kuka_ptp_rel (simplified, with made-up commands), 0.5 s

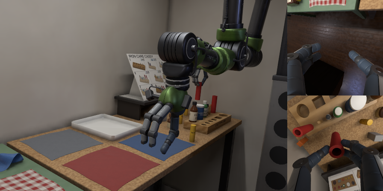R joints 18 0 103 -40 -103 -97, 419 -398 1031, 0 3 -100, 35 93 3, 22, tips 0 -18 145, 12 21 147, -12 20 146. L joints 88 -16 115 0 -107 0, 94 552 1002, 2 52 -86, -3 -86 -52, 60, tips 0 39 145, 12 -38 146, -12 -38 146. Torso joints 845. Base. Camera -210 1039 1226, 58 -79 -19, -80 -60 6

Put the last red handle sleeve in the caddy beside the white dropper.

R: PTP_REL {A1 6.80, A2 -5.75, A3 4.71, A4 0.38, A5 1.89, A6 -0.86}
R: GRIP(6.8)
R: SET_thumb({thumb_x 0.0, thumb_y -3.3, thumb_z 1.4})
R: SET_index({index_x 0.0, index_y 2.1, index_z 0.8})
R: SET_middle({middle_x 0.0, middle_y 2.7, middle_z 1.6})
L: PTP_REL {A1 -0.08, A2 0.00, A3 0.00, A4 -0.01, A5 0.00, A6 0.08}
L: GRIP(60.7)
